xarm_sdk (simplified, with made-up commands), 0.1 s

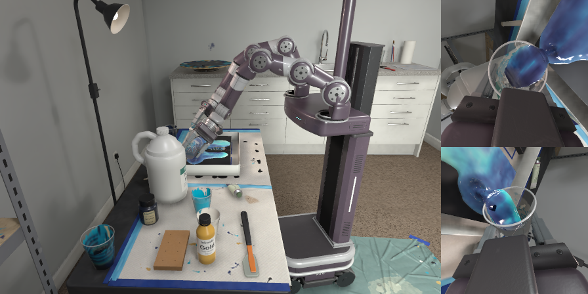R 582 -245 119, 65 36 -67, 52 43 74, 60. L 640 83 121, 69 31 -65, -69 3 -72, 63. Base. Camera 682 1256 648, -13 -90 -41, -99 15 -2
right.set_servo_cartesian([582.0, -245.0, 118.7, 132.2, 5.3, 123.8])
right.set_gripper_position(544)
left.set_servo_cartesian([640.4, 82.8, 121.1, -131.8, 13.6, -77.7])
left.set_gripper_position(572)
base.move(0.0, 0.0, 0.0)

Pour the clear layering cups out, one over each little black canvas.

right.set_servo_cartesian([557.7, -231.3, 118.8, 131.1, 8.6, 130.2])
right.set_gripper_position(533)
left.set_servo_cartesian([628.4, 84.0, 121.1, -129.8, 16.5, -80.6])
left.set_gripper_position(555)
